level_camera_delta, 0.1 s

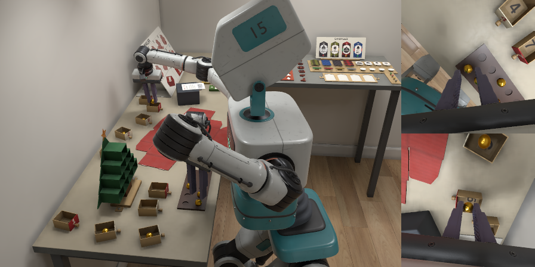R -256 786 1681, 5 97 26, -98 0 19, 21. L -31 790 975, 0 100 0, -79 0 61, 31. Base. Camera 1649, -1 50 86, 100 3 0

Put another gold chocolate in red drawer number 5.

R500521505500500501498 L500520501501500499500 B500500500
